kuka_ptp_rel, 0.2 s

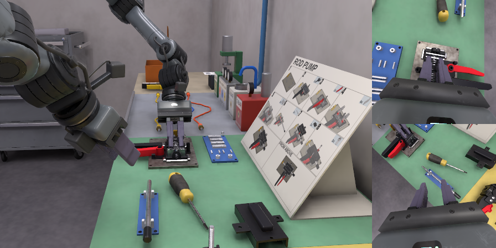R joints 52 85 -121 130 7 -14 -135, 265 -253 144, 42 49 -77, 76 -65 0, 36. L joints 43 39 -89 89 -33 -1 -148, 378 50 42, 0 -65 -76, -100 0 0, 17. Torso joints 508. Base. Camera 328 -848 388, 8 95 -31, 100 -9 0

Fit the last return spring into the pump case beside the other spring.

L: PTP_REL {A1 0.02, A2 0.35, A3 0.00, A4 0.04, A5 -0.02, A6 0.27, A7 -0.15}
L: GRIP(0.0)
